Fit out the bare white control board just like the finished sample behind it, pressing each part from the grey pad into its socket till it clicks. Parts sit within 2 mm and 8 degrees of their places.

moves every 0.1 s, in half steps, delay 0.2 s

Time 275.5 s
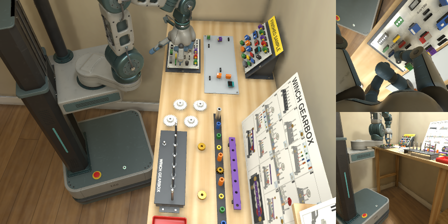C554 R515712482500600500600500492084t500374636i520500657m500477610r480500657e459617447

R588500461500508500500
R599502457500508500500
R603502455499508498500
R598502459499508498500
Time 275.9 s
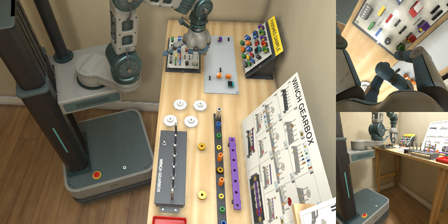C554 R533712474499600500599501487084t500374636i520500657m500477610r480500657e471618451

R584504463499508498500
R564508471499506498500
R542510482
R521506493
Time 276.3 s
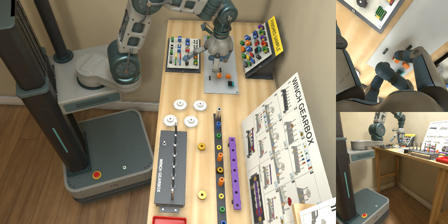C554 R551713466499600500598501482084t500374636i520500657m500477610r480500657e486622452

hold
R500500500
hold
R500502500
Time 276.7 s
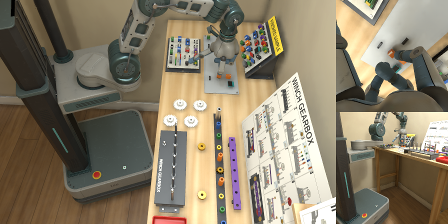C554 R554714465500600500598500481084t500374636i520500657m500477610r480500657e488623452

R500510500500502500500
R500520500500504500500
R500530500
R501532502
R501526502
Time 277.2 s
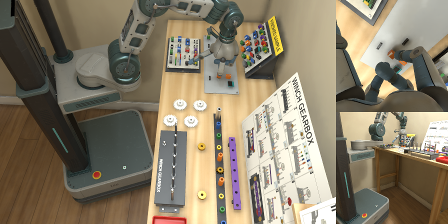C554 R554717465500600500598500480084t500374636i520500657m500477610r480500657e489624453

R498518501
hold
hold
R502500499
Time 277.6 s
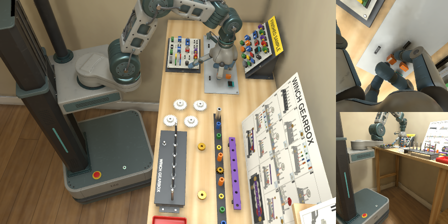C554 R554722465500600500598500480084t500374636i520500657m500477610r480500657e490625453

hold
Ri493500500r507500500
Ri485500493r515500493
Ri485500492r515500492
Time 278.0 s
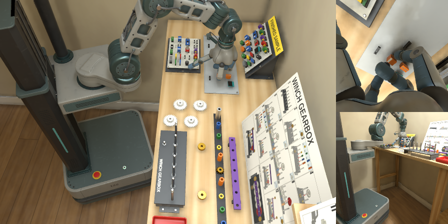C554 R554722465500600500598500480084t500374636i519500657m500477610r481500657e491625453

R500500500500502500500i485500492r515500492
Ri485500492r515500492
hold
hold
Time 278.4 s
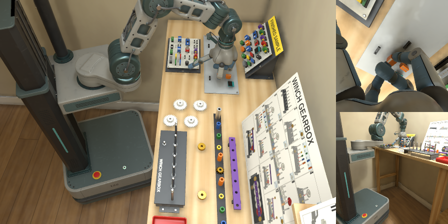C554 R554722465500600500598500479084t500374636i515500656m500477610r485500656e491625453

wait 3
R500488500
R500474500
R498462501500498500500
R495456504500496500500
R487462516500484500500
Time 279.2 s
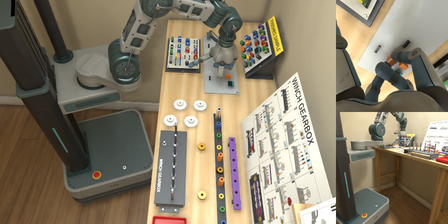C554 R554718465500600500598500479084t500374636i515500656m500477610r485500656e489624453

R475472528500470500500e475492497
R469484535500464500500
R467494535500464500500
R468500537500462500500
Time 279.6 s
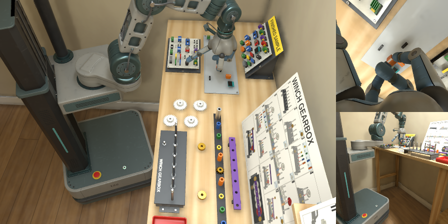C554 R550711469500600500600500494084t500374636i515500656m500477610r485500656e483622453

R470500536501462502500
R469498535501462502500
R468500537500462500500
R468500537500464500500
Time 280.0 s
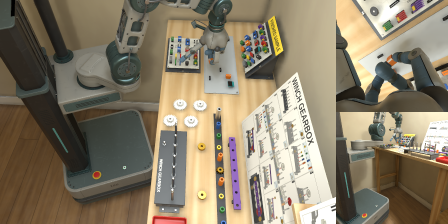C554 R543711477500600500597500523084t500374636i515500656m500477610r485500656e479620454

R470500536500464500500
R469500535501462502500
R467500535501462502500
R467500535500464500500
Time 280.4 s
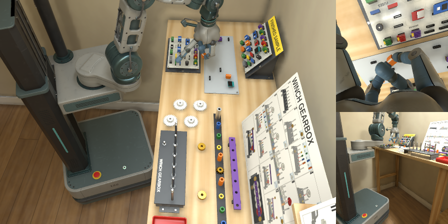C554 R537711485501600500587499549084t500374636i515500656m500477610r486500656e475619455

R470500536500464500500
R470500536498462501500
R470500536501462502500
R469498535501464502500
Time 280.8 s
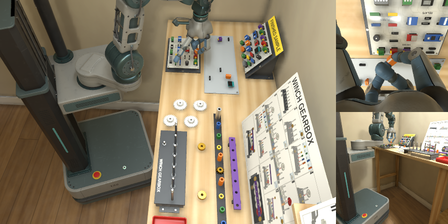C554 R530711493500600500570500572084t500374636i515500656m500477610r486500656e473619457

R467500535500464500500
R468500537500462500500
R470500536500462500500
R469500535500464500500
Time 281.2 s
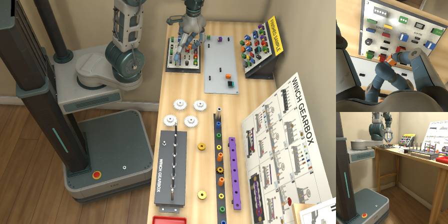C554 R523711501500600500547500588084t500374636i515500656m500477610r486500656e471618459

R467500535500464500500
R469502535501464502500
R473506533501466502500
R483516522500478500500
